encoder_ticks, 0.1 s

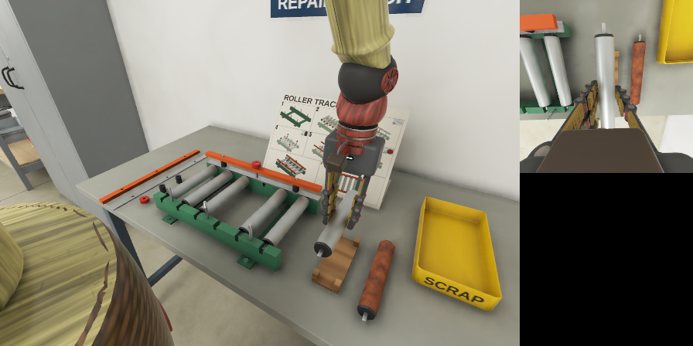R joints 9 22 40 90 0 28 -23, 564 -81 142, 0 0 -100, 24 -97 0, 34. Torso joints 380. Camera 174 -271 498, 56 64 -52, 74 -67 -3
2148,2301,2502,3068,2052,2364,1787,34,380

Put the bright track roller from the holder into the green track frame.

2095,2265,2503,3100,2053,2371,1840,26,380
